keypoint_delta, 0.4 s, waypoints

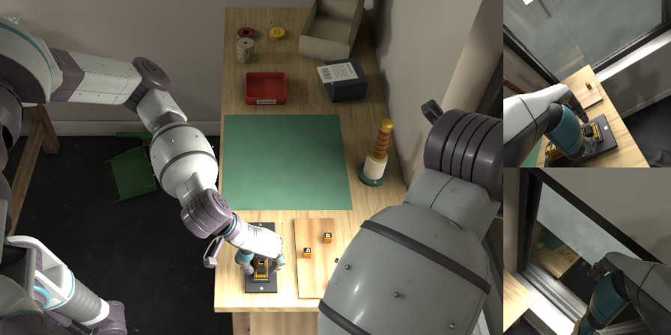R 345 654 402, 0 100 0, 98 0 18, 119, tips 21 -14 152, 30 130 154, 6 130 155. L 30 1193 632, 1 100 0, -100 1 -9, 20, tips 21 -30 153, 22 -86 155, 8 -54 92. Base. Camera 1244, 0 78 62, 100 -1 0

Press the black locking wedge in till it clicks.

R500500500t500500500 L499480500496500500505500500t500500500i500501500m500500500
